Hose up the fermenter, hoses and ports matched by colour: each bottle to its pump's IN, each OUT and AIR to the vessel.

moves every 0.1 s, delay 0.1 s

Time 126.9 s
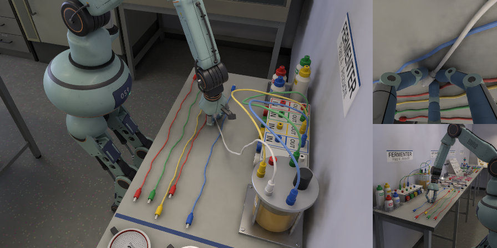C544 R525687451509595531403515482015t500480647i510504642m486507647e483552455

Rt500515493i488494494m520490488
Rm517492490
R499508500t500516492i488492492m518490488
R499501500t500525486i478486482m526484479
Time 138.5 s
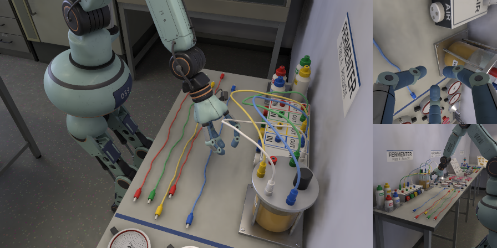C544 R526656388540582459538445426031t500476647i520512647m480512647e465537452

R477498490497490516500
R477498490498490516500
R477500490499489517500
R478501490500489516500
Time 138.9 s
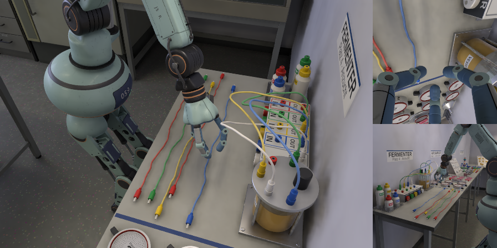C544 R516656384526588461561454436031t500476647i520512647m480512647e462535451

R478502489500489516500
R479502489501489516500
R479504489502489516500
R479506489503490516500
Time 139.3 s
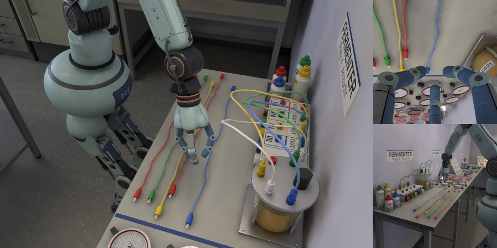C544 R506657380510593465580472448031t500476647i520512647m480512647e461536449

R479509490504489516500
R481510490505489515500
R483514491505489514500
R485517492506489514500
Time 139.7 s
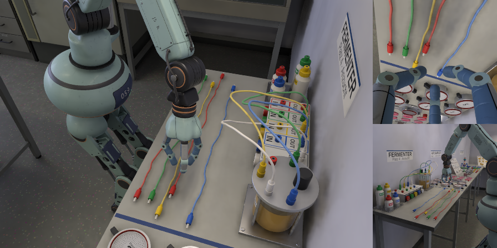C544 R497661375494596472592494461031t500476647i520512647m480512647e462540444

R490520494506490512500
R494521496506492510500
R497520498504494507500
R499517500
